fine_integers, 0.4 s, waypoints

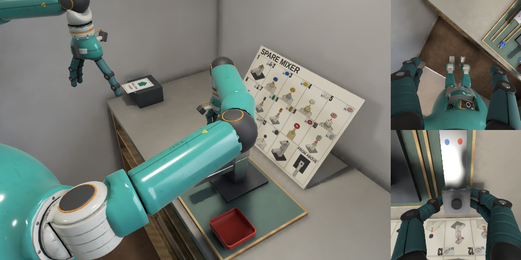R 637 -249 65, 0 0 -100, 54 84 0, 41, tips 0 -28 145, 12 30 146, -12 30 146. L 436 49 281, 0 0 -100, 0 -100 0, 126, tips 0 75 145, 12 -74 147, -12 -74 147. Base. Camera -107 -548 714, 69 37 -62, 45 -89 -3
63705,-24900,6532,-8904,-30110,11,4127,0,-2844,14460,1152,3000,14642,-1151,2987,14640,43641,4867,28137,31414,10,0,12610,0,7515,14544,1152,-7404,14655,-1151,-7404,14655,0,0,0

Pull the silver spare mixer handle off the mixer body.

63861,-24825,5400,-8928,-30150,-24,2668,0,583,12899,1151,100,13649,-1152,87,13647,43619,4879,28147,31405,12,-5,12610,0,7515,14544,1151,-7404,14655,-1151,-7404,14655,-6,6,-1
